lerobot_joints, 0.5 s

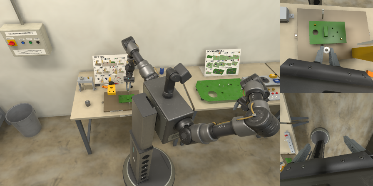R joints -23 147 57 110 -84 53 153, 409 -285 492, 0 0 -100, 0 -100 0, 110. L joints 22 115 -99 110 -35 29 -42, -16 572 90, -27 -46 -85, -86 51 0, 18. Torso joints 756. Base. Camera -437 -649 1341, 29 64 -71, 92 -39 3
{"right_j1.pos": -23.2, "right_j2.pos": 146.6, "right_j3.pos": 57.2, "right_j4.pos": 110.2, "right_j5.pos": -83.5, "right_j6.pos": 52.6, "right_j7.pos": 153.4, "right_grip.pos": 100, "left_j1.pos": 22.2, "left_j2.pos": 115.0, "left_j3.pos": -99.0, "left_j4.pos": 110.4, "left_j5.pos": -34.7, "left_j6.pos": 28.8, "left_j7.pos": -41.6, "left_grip.pos": 17, "t1.pos": 756.2, "forward.pos": 0.0, "left.pos": 0.0, "turn_left.pos": 0.0}

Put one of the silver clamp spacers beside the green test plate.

{"right_j1.pos": -23.2, "right_j2.pos": 146.7, "right_j3.pos": 57.2, "right_j4.pos": 110.2, "right_j5.pos": -83.5, "right_j6.pos": 52.6, "right_j7.pos": 153.4, "right_grip.pos": 100, "left_j1.pos": 22.5, "left_j2.pos": 113.2, "left_j3.pos": -100.2, "left_j4.pos": 109.2, "left_j5.pos": -33.6, "left_j6.pos": 28.1, "left_j7.pos": -41.3, "left_grip.pos": 9, "t1.pos": 756.3, "forward.pos": 0.0, "left.pos": 0.1, "turn_left.pos": 0.0}
